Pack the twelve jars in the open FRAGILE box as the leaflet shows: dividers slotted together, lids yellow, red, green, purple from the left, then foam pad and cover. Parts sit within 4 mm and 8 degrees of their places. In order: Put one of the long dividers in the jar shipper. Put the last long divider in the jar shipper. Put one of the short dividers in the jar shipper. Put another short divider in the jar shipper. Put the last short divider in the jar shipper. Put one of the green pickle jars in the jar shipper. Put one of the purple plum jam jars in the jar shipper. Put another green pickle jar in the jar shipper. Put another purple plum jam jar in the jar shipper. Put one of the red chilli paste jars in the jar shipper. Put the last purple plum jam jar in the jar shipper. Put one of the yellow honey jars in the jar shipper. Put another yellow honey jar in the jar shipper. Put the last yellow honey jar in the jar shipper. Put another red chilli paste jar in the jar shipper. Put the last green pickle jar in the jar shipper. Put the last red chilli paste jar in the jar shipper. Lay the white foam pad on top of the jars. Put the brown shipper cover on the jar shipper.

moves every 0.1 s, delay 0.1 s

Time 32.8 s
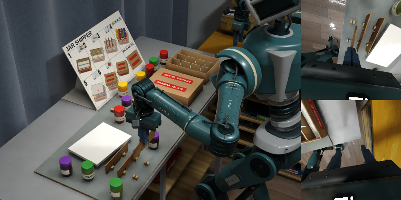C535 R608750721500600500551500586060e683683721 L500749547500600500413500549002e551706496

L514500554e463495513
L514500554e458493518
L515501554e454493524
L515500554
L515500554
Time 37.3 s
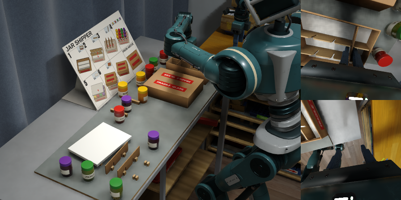C535 R608750721500600500551500586060e683683721 L542763707499600500414500552013e528701634

L496468489
L492463478
L487473464500499500500
L483488453e462490461
L481498447e462494454
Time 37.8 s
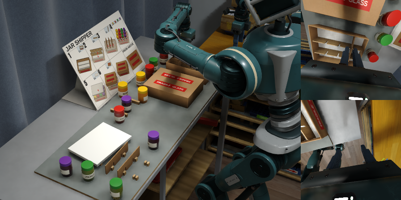C535 R608750721500600500551500586060e683683721 L537750692499600500414499551013e514694621

L481502446e466496451
L481502447e471500451
L481502447e475501449
L481503447
L481503446499499500500
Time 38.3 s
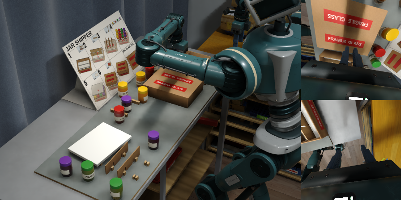C535 R608750721500600500551500586060e683683721 L527750663500600500414500551013e499693594

L481503445
L481503446
L481503446e497500442
L481503446
L481503446
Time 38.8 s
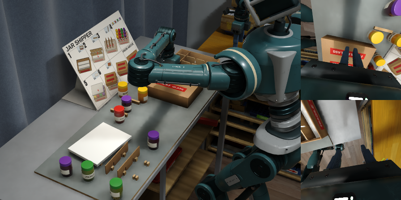C535 R608750721500600500551500586060e683684721 L517752634500600500414500550013e496695562

L481503446
L480503446500499500500
L481502447
L482502447
L481502446
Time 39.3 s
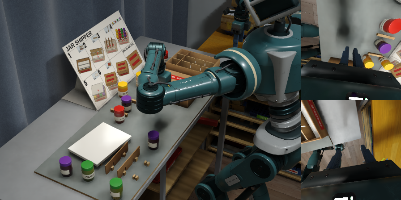C535 R608750721500600500551500586060e683684721 L508753605500600501413500550013e507699530

L481503446
L481503446
L481502446499499501500
L481501446499499501503
Re500499500 L482502447e537506474
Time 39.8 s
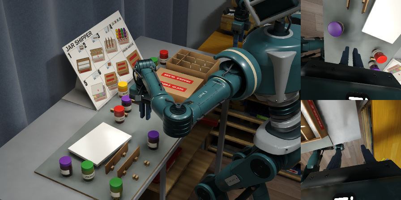C535 R608750721500600500551500586060e683684721 L498754576500600501413499549016e528701507

L482502447e535507479
L481502447e532506483
L481502447e526503488
L483502449e522502491
L484502454499499500500e517500493
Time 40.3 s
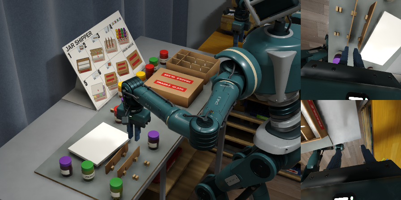C535 R608750721500600500551500586060e683683721 L488755548500600501413500549016e545704498

L488501465e511501496
L492501477
L496500489
hold
L500500500
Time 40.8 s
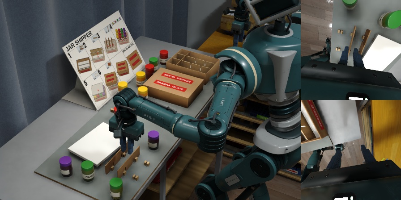C535 R608750721500600500551500586060e683683721 L484755536500600500412500548016e548704497

L500500500
L500502500
L500510501
L501520502
L501524502
L501523502500501500500
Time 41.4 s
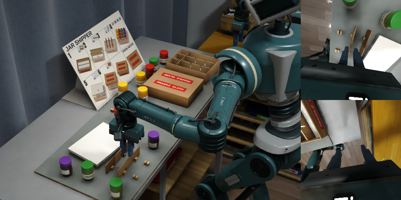C535 R608750721500600500551500586060e683683721 L484761537500600500412500548016e548704497

L500519501
L500515500
L500509500
hold
hold
